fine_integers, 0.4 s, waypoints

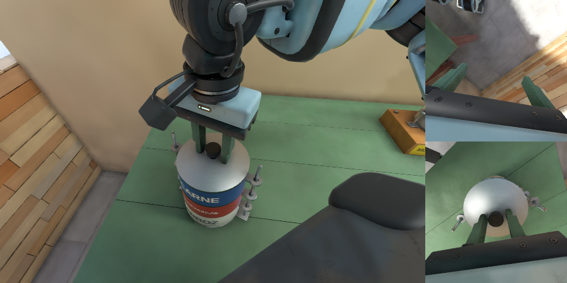R 390 -140 191, 0 0 -100, 84 54 0, 38. L 327 376 288, 0 0 -100, 0 100 0, 110. Base. Head -29 47. Camera 211 -39 437, 59 -33 -74, -49 -87 0
39011,-13999,19121,15050,27552,36,3780,32687,37648,28791,3,-31415,2,11000,0,0,0,-5096,8269

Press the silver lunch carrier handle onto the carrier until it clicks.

39011,-14001,19428,15049,27557,22,4950,32688,37649,28789,3,-31415,2,11000,-19,-3,-1,-5079,8266
